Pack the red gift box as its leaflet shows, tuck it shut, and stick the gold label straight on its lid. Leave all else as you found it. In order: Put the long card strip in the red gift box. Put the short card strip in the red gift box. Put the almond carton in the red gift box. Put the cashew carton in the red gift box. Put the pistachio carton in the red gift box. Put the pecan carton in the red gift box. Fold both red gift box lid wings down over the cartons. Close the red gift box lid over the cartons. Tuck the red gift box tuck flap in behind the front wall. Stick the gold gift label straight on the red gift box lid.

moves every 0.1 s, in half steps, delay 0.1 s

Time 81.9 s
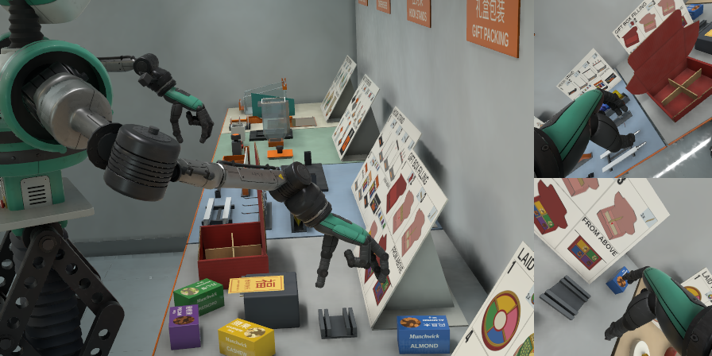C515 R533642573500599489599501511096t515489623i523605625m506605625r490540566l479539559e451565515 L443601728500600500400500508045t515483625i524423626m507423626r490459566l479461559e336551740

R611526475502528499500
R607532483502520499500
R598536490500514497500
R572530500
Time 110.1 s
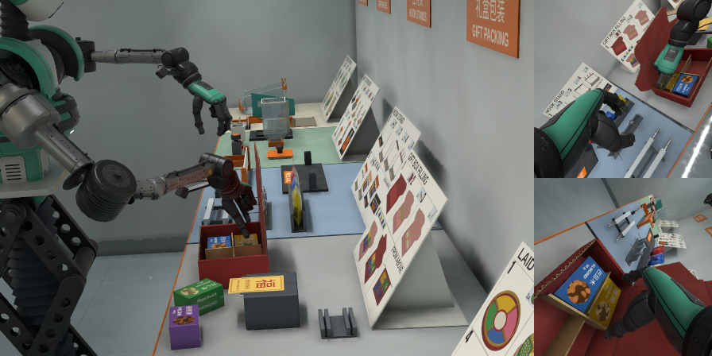C515 R476652691536593503493500600096t515490624i524603625m507603626r490542559l478541553e416598597 L455601749500600499409500542045t515483625i524423626m507423626r490459566l479461559e358551798

Rr500500504l500500503
Rl500500502
Rr500500502
Rl500500502
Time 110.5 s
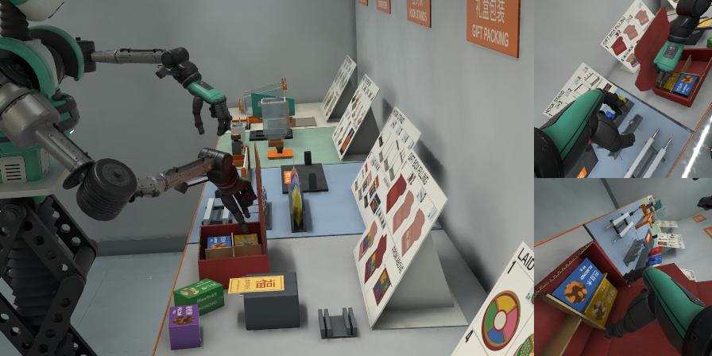C515 R475649691536593502493500600096t515491624i524602625m507602626r490541564l478540558e416597597 L455601749500600499409500542045t515483625i524423626m507423626r490459566l479461559e358551798

Rr500499501
Rr500499501l501500501
hold
Rl501499500
R500498500
R500492500
R500484500
R500470500
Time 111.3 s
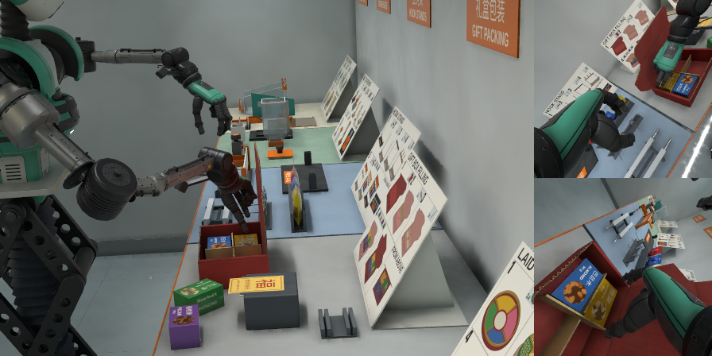C515 R475649691536593502493500600096t515491624i524602625m507602626r490540566l479539559e416597597 L455601749500600499409500542045t515483625i524423626m507423626r490459566l479461559e358551798

R499460497500502500500
R488456486500508500500
R476464470500514500500
R462474450500520500500
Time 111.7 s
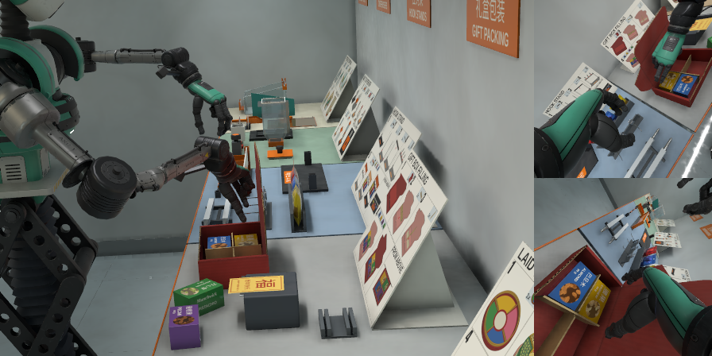C515 R474641689536593501496500600096t515491624i524602625m507602626r490540566l479539559e417595594 L455601749500600499409500542045t515483625i524423626m507423626r490459566l479461559e358551798

R454482433500524500500
R446488422499528502500
R446492415499532502500
R447496408499534502500
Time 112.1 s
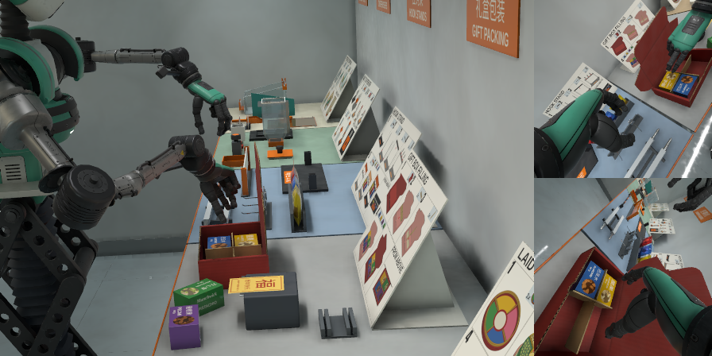C515 R465637676536593495514500599096t515491624i524602625m507602626r490540566l479539559e409596581 L455601749500600499409500542045t515483625i524423626m507423626r490459566l479461559e358551798

R449500405500534500500
R455502404500536500500e436468423
R461504400500536500500
R469506398499538502500
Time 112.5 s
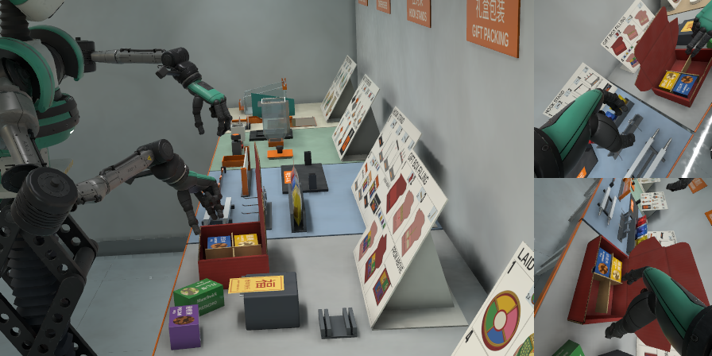C515 R455637656534593487537499593096t515491624i524602625m507602626r490540566l479539559e396592565 L455601749500600499409500542045t515483625i524423626m507423626r490459566l479461559e358551798

R475510397499540502500
R486518397499542502500
R496526400500542500500
R504544414500534500500
